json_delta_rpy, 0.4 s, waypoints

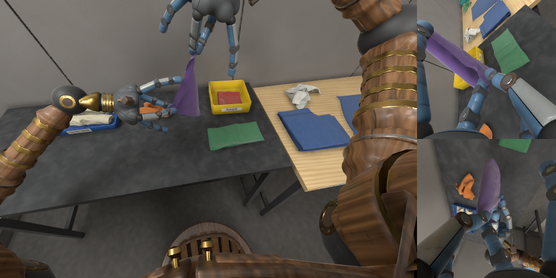R 585 -64 423, 19 27 -94, -81 58 0, 0, tips 0 -3 178, 115 0 177, -12 5 181, -115 0 177. L 561 49 236, 13 -91 -38, -99 -15 0, 0, tips 0 9 182, 116 0 177, -3 -9 183, -116 0 177. Base. Head -10 54. Camera 109 -12 648, 58 -10 -81, -17 -99 0

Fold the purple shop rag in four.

{"right": {"position": {"x": 7.3, "y": -1.7, "z": -12.5}, "rotation": {"roll": -1.3, "pitch": 0.7, "yaw": 17.6}, "thumb": {"thumb_x": 0.0, "thumb_y": 11.8, "thumb_z": -7.2}, "index": {"index_x": -0.1, "index_y": 0.0, "index_z": 0.0}, "middle": {"middle_x": 11.6, "middle_y": -24.2, "middle_z": -13.1}, "ring": {"ring_x": -0.3, "ring_y": 0.0, "ring_z": 0.1}}, "left": {"position": {"x": 7.4, "y": 38.7, "z": 9.8}, "rotation": {"roll": 12.3, "pitch": 1.7, "yaw": 1.3}, "thumb": {"thumb_x": 0.0, "thumb_y": -18.0, "thumb_z": -10.1}, "index": {"index_x": 0.3, "index_y": 0.0, "index_z": -0.4}, "middle": {"middle_x": 2.4, "middle_y": 25.1, "middle_z": -13.3}, "ring": {"ring_x": 0.4, "ring_y": 0.0, "ring_z": 0.2}}, "base": {"forward": 0.0, "left": -0.1, "turn_left": 0.0}}
